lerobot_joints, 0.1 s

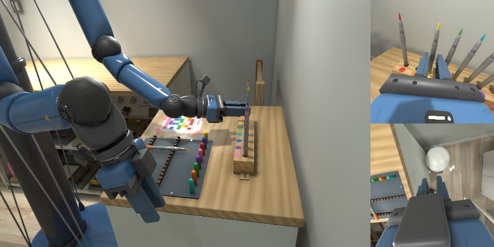R joints 21 5 103 7 -89 -20, 511 -352 912, 34 0 -94, 0 -100 0, 24. L joints -24 13 55 -107 -38 -64, 659 98 895, 97 21 -13, 21 -98 -1, 22. Torso joints 757. Base. Camera 676 -674 1273, -24 85 -48, 97 22 -9
{"right_j1.pos": 21.1, "right_j2.pos": 4.7, "right_j3.pos": 102.8, "right_j4.pos": 7.2, "right_j5.pos": -89.1, "right_j6.pos": -20.0, "right_grip.pos": 26, "left_j1.pos": -24.4, "left_j2.pos": 12.9, "left_j3.pos": 55.2, "left_j4.pos": -106.8, "left_j5.pos": -38.3, "left_j6.pos": -64.1, "left_grip.pos": 23, "t1.pos": 757.0, "forward.pos": 0.0, "left.pos": 0.0, "turn_left.pos": 0.0}

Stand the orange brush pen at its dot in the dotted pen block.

{"right_j1.pos": 21.2, "right_j2.pos": 4.6, "right_j3.pos": 103.1, "right_j4.pos": 7.2, "right_j5.pos": -89.2, "right_j6.pos": -20.1, "right_grip.pos": 26, "left_j1.pos": -25.9, "left_j2.pos": 7.3, "left_j3.pos": 68.0, "left_j4.pos": -88.6, "left_j5.pos": -36.8, "left_j6.pos": -83.0, "left_grip.pos": 23, "t1.pos": 757.0, "forward.pos": 0.1, "left.pos": 0.0, "turn_left.pos": 0.0}
